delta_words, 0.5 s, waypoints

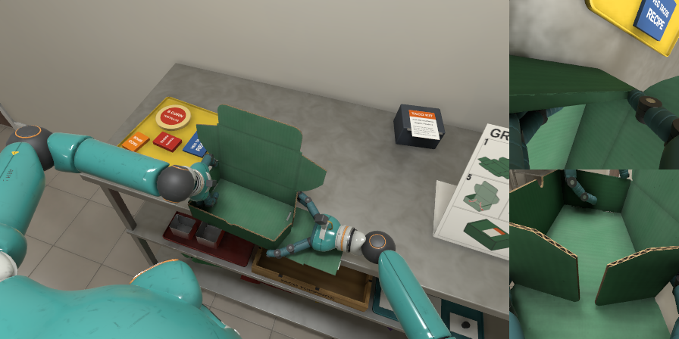R 73 747 419, -86 28 43, 39 -20 90, 126, tips 0 -87 138, 12 86 139, -12 81 142. L -109 711 522, 18 77 61, 8 -63 78, 66, tips 0 43 146, 12 -41 146, -12 -39 147. Base. Camera 1633, 0 79 62, 100 0 0

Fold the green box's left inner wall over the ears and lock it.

R down 1 away 1 tipaway 0 close 1t500507504i500493504m500498501 L down 14 away 1 tipnear 1 cw 2 tipleft 2 close 14t500487499i500507499m500499500 B500500500
